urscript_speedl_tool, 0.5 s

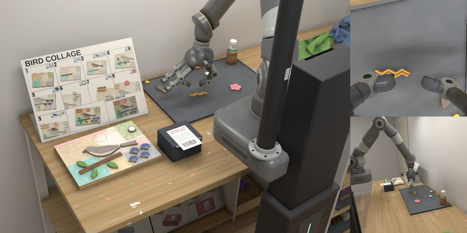R 105 1057 1625, -10 99 -3, -95 -10 -28, 35, tips 0 -30 157, 30 123 159, 0 28 160, -30 122 159. Base. Camera 1136, 2 60 80, 100 -3 0

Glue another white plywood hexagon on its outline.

speedl(in_tool([-0.232, -0.163, -0.016, 0.00, -0.02, 0.19]), a=5)
rq_move(197)
set_thumb([0.000, 0.000, 0.000])
set_index([0.000, 0.001, -0.002])
set_middle([0.000, 0.000, 0.000])
set_ring([0.000, 0.000, 0.000])
set_base([0.000, 0.000, 0.000])
